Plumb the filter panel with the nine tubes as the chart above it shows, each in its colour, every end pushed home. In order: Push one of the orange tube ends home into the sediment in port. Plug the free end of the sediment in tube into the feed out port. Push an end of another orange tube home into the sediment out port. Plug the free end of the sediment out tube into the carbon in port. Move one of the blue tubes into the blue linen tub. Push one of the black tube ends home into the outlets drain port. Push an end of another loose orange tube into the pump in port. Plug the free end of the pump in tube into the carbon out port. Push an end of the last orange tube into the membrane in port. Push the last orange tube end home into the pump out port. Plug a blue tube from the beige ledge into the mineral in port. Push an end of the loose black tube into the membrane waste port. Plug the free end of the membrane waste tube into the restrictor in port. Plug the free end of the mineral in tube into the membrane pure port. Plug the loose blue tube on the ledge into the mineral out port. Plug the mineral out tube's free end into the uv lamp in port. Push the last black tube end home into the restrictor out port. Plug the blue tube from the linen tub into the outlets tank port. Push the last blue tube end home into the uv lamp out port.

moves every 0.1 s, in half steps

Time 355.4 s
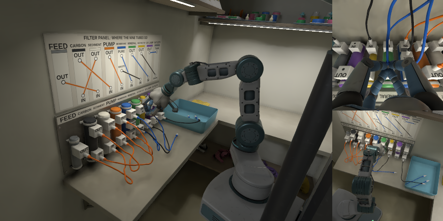C524 R486606485449580532415458469003t500486655i517500657m500508652r492500652e583533439

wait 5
R497500500
R495498504498498499500
R494498505
R491498508498498499500
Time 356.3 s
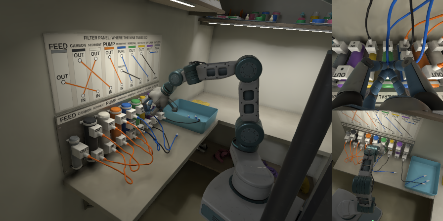C524 R485606485449580531415458469003t500486655i517500657m500508652r492500652e582533440

R488498506e489508507
R488498506498500499500e489510507
R491498505
R491498505
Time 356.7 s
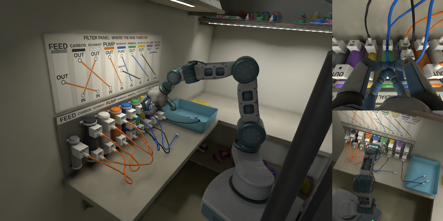C524 R483605486450581530414458469003t500486655i516500657m500508652r492500652e580534441

R492498504
hold
hold
hold
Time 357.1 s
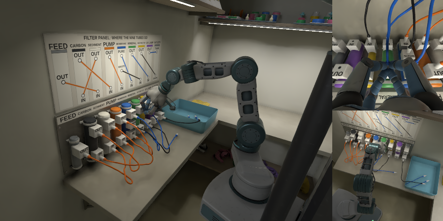C524 R482605487450581530414458469003t500486655i516500657m500508652r492500652e580535441

hold
R493500502507500513500
R491502505516500525500
R492500504518500532500
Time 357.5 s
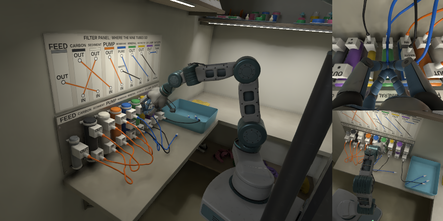C524 R482606487444575534418453467004t500486655i514500656m500508652r492500652e582534440

R492500504518500532500
R491500505518500532500
R489500507520500533500
R489500507520500533500
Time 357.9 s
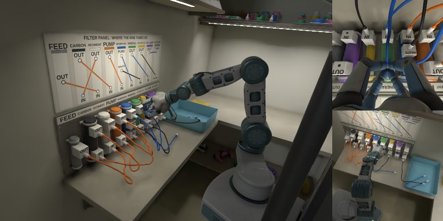C524 R483606486430557542429442460004t500485655i515500656m500508652r492500652e587534438

R488500509518500532500
R481498511
R473496515504500508500
R469494517500500500500
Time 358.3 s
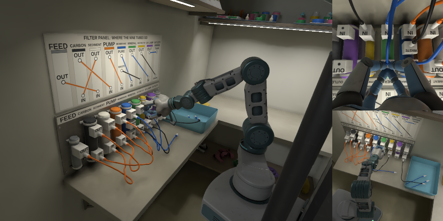C524 R483606486424546545436437456004t500485655i515500656m500508652r492500652e587534438

R468494518498500496500
R468494518496500495500
R471496518496500495500
R479498514498500499500
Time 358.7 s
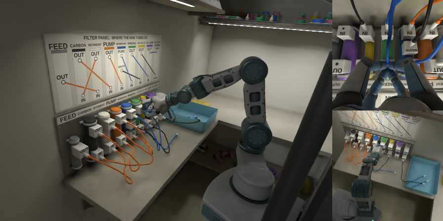C524 R481605487428554543431440459004t500485655i515500656m500508652r492500652e586534438

hold
hold
R485500509502500504500
R491500505
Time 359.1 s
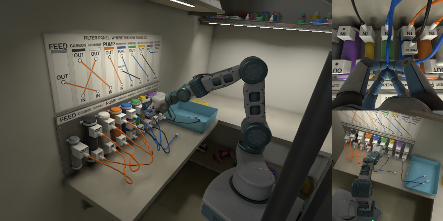C524 R481605487428555542431441459004t500485655i515500656m500508652r492500652e586534439

R496500502502500501500
R501500498t500532476i454500457m500463464r537500464
R505500496500500500500t500525484i463500471m500471477r528500477
R506498495t500508496i486500491m500493496r506500496
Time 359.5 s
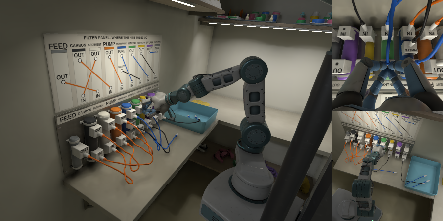C524 R481605487428555542431441459005t500485655i515500656m500509652r492500652e587534438

R513494493t500495502i505500501m500511505r488500505
R520486490t500493502i508500502m500513505r486500505
R530480491500500497500t500492502i509500502
R537476498498502496500t500497501i504500501m500503501r497500502
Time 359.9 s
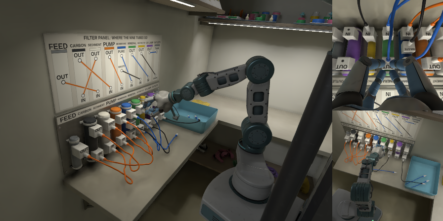C524 R486602485429556543430441459024t500477657i522500657m500520657r479500657e591533437

R552482518494504488500t500511496i484500493m500484493r516500493
R564486535489506481500t500504500i496500500m500498500r502500500
R565492540481512482500t500512494i482500491m500483491r517500491
R557496537474522485500t500497501i504500502m500505502r495500502
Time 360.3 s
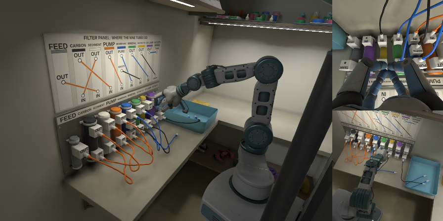C524 R499600492439568541421446471005t500487654i511500654m500511654r489500653e600532435

R545498533467534487500t500497502i506500503m500506503r494500503
R536498528462542491500i507500504
R532500525462546491500
R530498523466548491500
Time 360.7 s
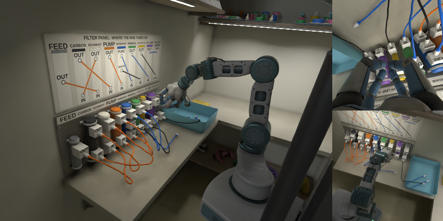C524 R508600498456582537414449510017t500482657i518500657m500518657r482500657e598532437

R530498523469550491500
R530502523470552489500
R532510525474552488500
R532524525479550488500
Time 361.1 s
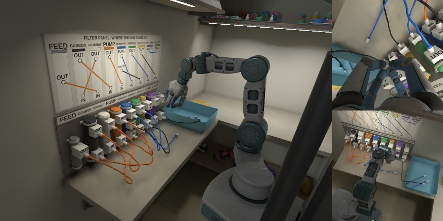C524 R515601503476592532423462551017t500482657i518500657m500518657r482500657e591533441

R533554523484546488500
R534582524487542487500e463518532
R533604526488538486500
R536612525491536485500
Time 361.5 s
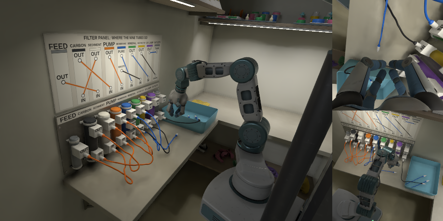C524 R523619508494596527440475576017t500482657i518500657m500518657r482500657e582536447

R533612523493532487500
R530604521494530488500
R523578516497524490500
R514550511499516494500
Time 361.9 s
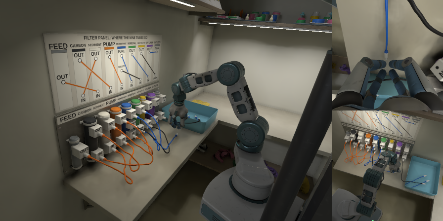C524 R529639512507597523454482587017t500482657i518500657m500518657r482500657e573542455

R506522505
R504506501
hold
hold
hold
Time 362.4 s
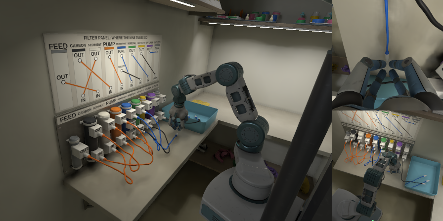C524 R530641512507597523456482588017t500482657i518500657m500518657r482500657e571543456

hold
R500512497504500498500t500498500i503500500m500503500r497500500
R499526494509500495500
R498538493512500494500t500498500r498500500
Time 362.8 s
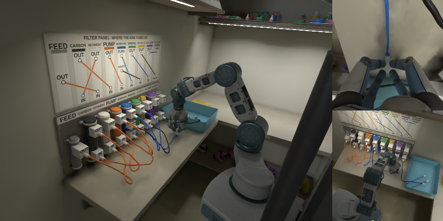C524 R530644512510596527455480587021t500480657i520500657m500520657r480500657e570543455

R497544490514498495500
R499534494
R500520497
R500508500
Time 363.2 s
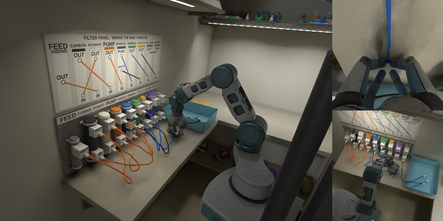C524 R529651511511594532454476586022t500480657i521500657m500521657r479500657e566545455

R501504498
hold
hold
hold
R498502499
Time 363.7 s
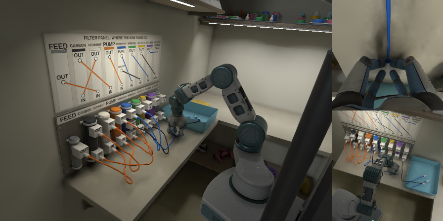C524 R529651511511594532454476586022t500480657i521500657m500521657r479500657e566545455

R498504496t500505500i495500500m500495500r504500500
hold
Rt500499500i501500500r504500500
R500502500t500513492i480500488m500482489r518500489
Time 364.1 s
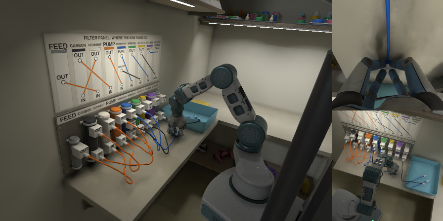C524 R529651510511594532454476586016t500481658i520500658m500517657r483500657e566545455

Rt500525483i462500472m500466474r535500474
Rt500535474i451500455m500457458r543500458
Ri455500458m500462463r539500463
Rr538500464
Rt500530478i457500461m500465467r536500467
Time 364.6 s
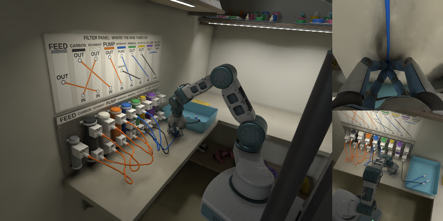C524 R529651510511594532454476586003t500485655i515500655m500508652r492500652e566546455

Rt500526483i462500469m500470475r530500475
Rt500521487i468500477m500476482r524500482
Rt500516491i475500484m500483488r517500488
R500498500t500514493i477500487m500485491r515500491
R500494500
R499482502
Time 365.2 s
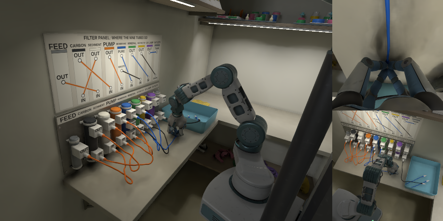C524 R529651510511594532454476586004t500485656i515500656m500509653r490500653e566545455

R499462502498496499500t500515492i477500485m500484489r517500489
R492442504497482500500t500515491i476500484m500483488r518500488
R484426505494464501500t500516490i475500483m500482487r519500487
R474424508493446499500t500518489i472500481m500479485r522500485
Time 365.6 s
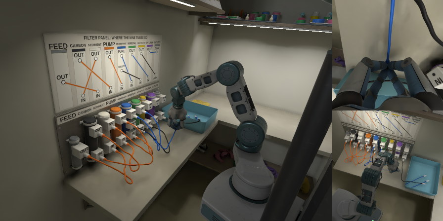C524 R527637511505595531439478576004t500485655i515500656m500509653r491500653e571541453

R465436509493432499500t500522486i467500475m500475480r526500480
R463458509494424501500t500525483i463500470m500470475r530500475
R463478509496420502500t500528480i459500465m500467470r534500470e524506511
R461496511499420504500t500531477i456500459m500464466r537500465
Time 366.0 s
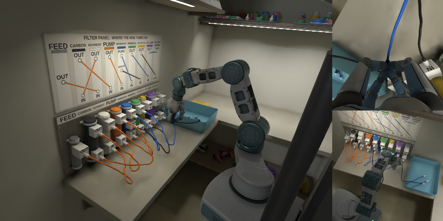C524 R518630513489596525408480533003t500485655i514500656m500508652r491500652e576540453

R463512509504420505500t500532475i455500456m500463463r538500463
R461522511507426508500i455500457m500463464
R461528511508434509500
R465526513508450506500
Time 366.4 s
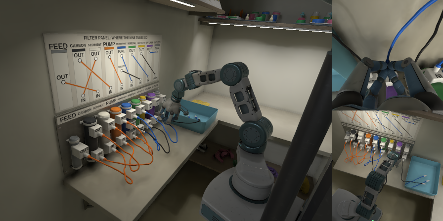C524 R510634515473594520405476482003t500485655i514500656m500508652r492500652e577543458

R468518515505470504500
R472508514503486502500t500530477i457500460m500465467r536500466
R480502510t500526482i462500468m500470474r531500474
R488500506t500521487i468500476m500476482r524500482
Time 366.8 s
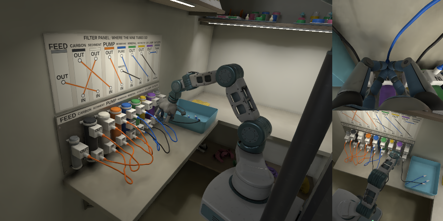C524 R504636517470593519407475473003t500485655i514500656m500508652r491500652e574545461

R494500505t500516491i475500483m500483488r518500488
Rt500514492i478500486m500486491r515500490
Rm500485490
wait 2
R497500500t500515491i476500484m500483488r518500488
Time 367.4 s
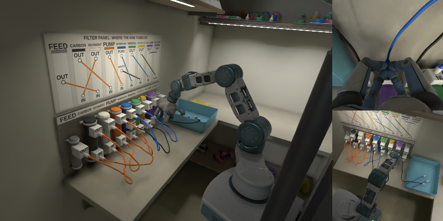C524 R504636518470593519407475473004t500485655i515500656m500509653r491500653e573546462

R494500501498498499500t500516491i475500484m500482488
R493500502t500517490i474500482m500481487r520500486
R492498504i473500482
R490498503
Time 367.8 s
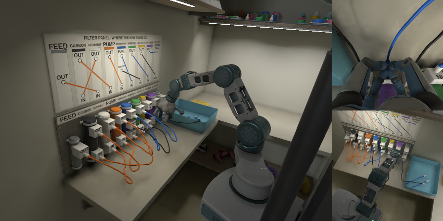C524 R502636518470594518407475472004t500485655i514500656m500508652r491500653e572547463

R489498504
R489498507
R491498505
Rt500521487i469500477m500476482r525500482
